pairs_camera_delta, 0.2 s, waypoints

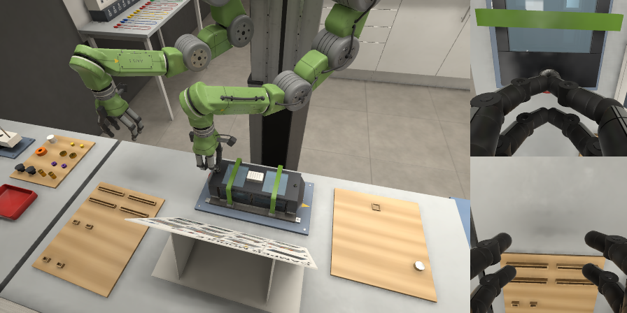R -374 -83 880, 6 67 74, 96 15 -22, 69, tips 19 -43 147, 18 43 146, -18 43 147, -18 -43 147. L -76 28 839, 7 67 74, -27 72 -63, 0, tips 18 3 146, 18 -6 146, -18 -5 147, -18 5 147. Base. Camera 776, -6 -67 -74

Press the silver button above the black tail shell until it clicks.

R: position x=+0 y=+0 z=+0 rotation rx=+0.0 ry=-0.1 rz=+0.1 grip=+1 thumb thumb_x=+0 thumb_y=+0 thumb_z=+0 index index_x=+0 index_y=+0 index_z=+0 middle middle_x=+0 middle_y=+0 middle_z=+0 ring ring_x=+0 ring_y=+0 ring_z=+0 | L: position x=+0 y=+2 z=+4 rotation rx=+0.1 ry=+0.0 rz=+0.0 thumb thumb_x=+0 thumb_y=-20 thumb_z=-12 index index_x=+0 index_y=+30 index_z=-19 middle middle_x=+0 middle_y=+32 middle_z=-21 ring ring_x=+0 ring_y=-32 ring_z=-21 | base forward=+0 left=+0 turn_left=+0.0
